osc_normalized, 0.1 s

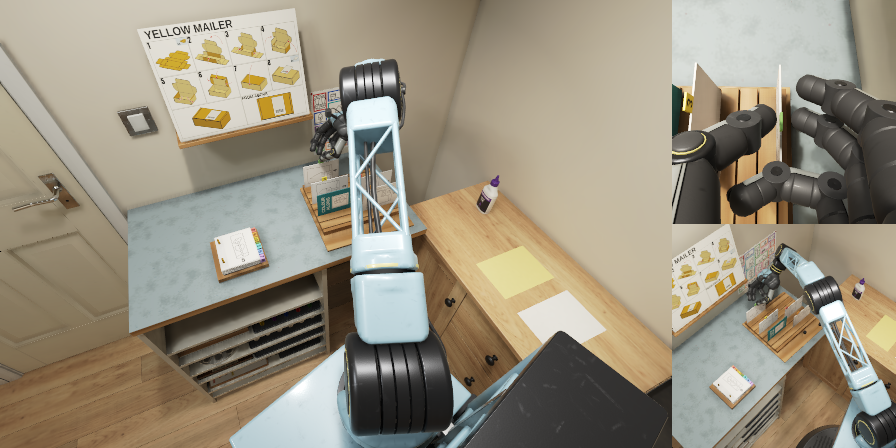R 789 -422 172, 27 59 -76, 93 -36 4, 12, tips 0 -19 175, 30 19 178, 0 17 178, -30 -25 119. Camera 1 154 906, 51 -41 -76, -63 -78 0

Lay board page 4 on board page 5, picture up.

[-0.004, 0.002, -0.033, 0.000, 0.000, 0.000, 0.84, 0.000, 0.000, 0.000, 0.000, 0.000, 0.000, 0.000, 0.000, 0.000, 0.000, 0.000, 0.000]
